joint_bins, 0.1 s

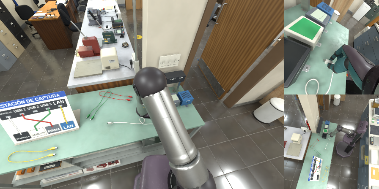R joints -42 51 -8 111 128 -35 -19, 442 142 898, 12 12 -99, 29 -96 -8, 0, tips 15 36 124, 17 55 126, 7 45 63, -10 42 56, -22 42 51. Torso joints 803. Base. Camera 18 168 1684, 63 10 -77, 16 -99 0

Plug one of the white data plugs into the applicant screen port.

130 124 119 136 120 159 133 0 128 128 128 128 128 128 128 128 128 128 128 128 128 128 128 128 128 128 128
